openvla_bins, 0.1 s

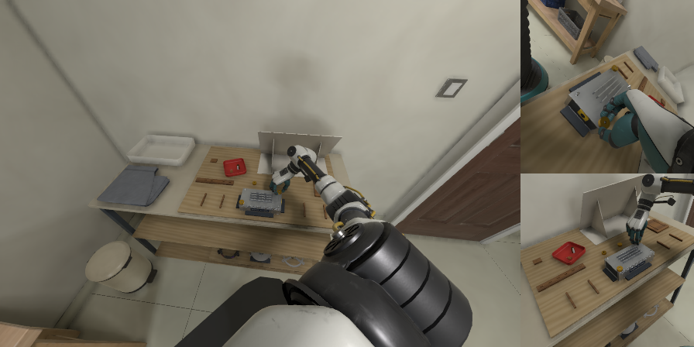R 98 88 867, 1 70 72, -99 12 -10, 17, tips 15 32 124, 24 63 126, 6 64 125, -10 41 65, -22 39 58. Base. Head -39 45. Camera 760, 0 -70 -71

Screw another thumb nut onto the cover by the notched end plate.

128 128 128 128 150 151 2 128 128 128 128 128 128 128 128 128 128 128 127 128 129 127 128 128 128 128 128
